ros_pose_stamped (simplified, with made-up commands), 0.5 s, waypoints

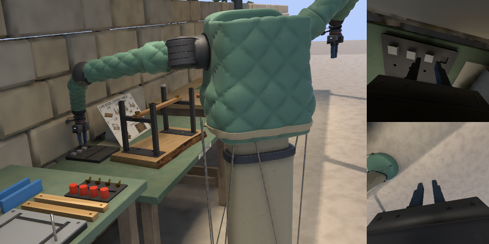R 506 -769 1222, 0 0 -100, 55 -84 0, 22. L 850 717 788, 0 0 -100, 81 -59 0, 36. Base. Camera -1429 601 1491, 94 -22 -27, -24 -97 -6
right_pose: {position: {x: 0.5059, y: -0.7689, z: 1.2222}, orientation: {x: -0.959, y: -0.285, z: -0.001, w: 0.001}}
right_gripper: {position: 0.0225}
left_pose: {position: {x: 0.8498, y: 0.7168, z: 0.7882}, orientation: {x: -0.891, y: -0.453, z: 0.000, w: 0.002}}
left_gripper: {position: 0.0357}
base: {forward: 0.0000, left: 0.0000, turn_left: 0.000}

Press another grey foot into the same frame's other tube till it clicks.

right_pose: {position: {x: 0.5061, y: -0.7689, z: 1.2221}, orientation: {x: -0.959, y: -0.285, z: -0.001, w: 0.001}}
left_pose: {position: {x: 0.8526, y: 0.7168, z: 0.7549}, orientation: {x: -0.892, y: -0.453, z: 0.000, w: 0.002}}
